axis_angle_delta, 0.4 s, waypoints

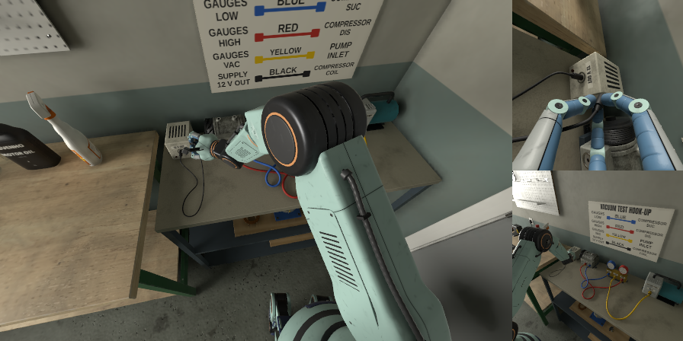R 546 480 115, 51 74 -44, 83 -31 46, 9, tips 0 -11 145, 13 7 145, -10 6 145. Base. Camera 44 214 667, 58 3 -82, 6 -100 0

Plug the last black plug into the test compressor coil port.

position: -1.9 -4.3 -2.2; rotation: 0.22 -0.27 -0.94 14.8; gripper: 0.0; thumb: 0.0 1.3 -0.7; index: -1.8 -1.0 -1.1; middle: 1.7 -1.0 -1.1
base: 0.0 0.0 0.0
